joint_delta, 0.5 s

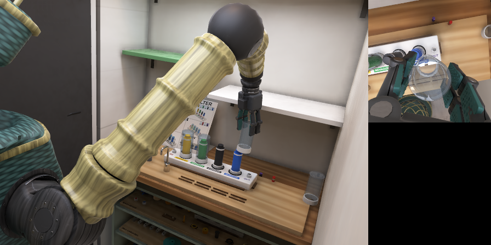R joints 152 27 10 87 -37 -62 42, 812 -432 1097, 15 -8 -99, -52 -85 -1, 54. Torso joints 522. Base. Camera -314 -626 1479, 87 36 -33, 41 -91 9

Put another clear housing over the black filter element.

R463486606489483509327492 B500500500
